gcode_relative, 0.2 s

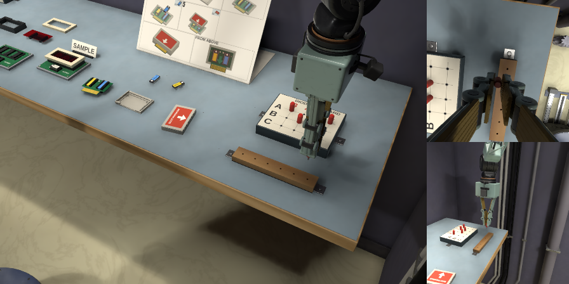R 768 632 946, 0 1 -100, 0 -100 -1, 11. Camera 891 49 1514, -38 60 -70, 86 51 -3

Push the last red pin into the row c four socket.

G91 G1 X-22.8 Y34.5 Z5.5 A0.0 B0.0 C0.0 S0.0
